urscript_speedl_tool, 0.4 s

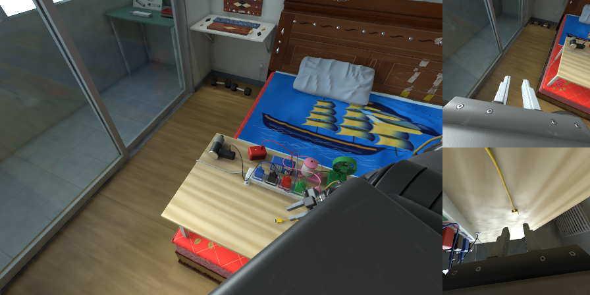R 267 776 360, -71 71 -1, 1 1 -100, 29. L -568 454 162, -2 62 78, 97 19 -13, 25. Base. Head -35 48. Camera 1602, 0 74 67, 100 0 0

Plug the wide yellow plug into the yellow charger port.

speedl(in_tool([0.006, 0.002, 0.016, -0.01, -0.01, 0.02]), a=5) # right
rq_move(188) # right
speedl(in_tool([0.000, 0.000, 0.000, 0.00, 0.00, 0.00]), a=5) # left
rq_move(196) # left
set_base([0.000, 0.000, 0.000])
set_head([0.00, 0.00])
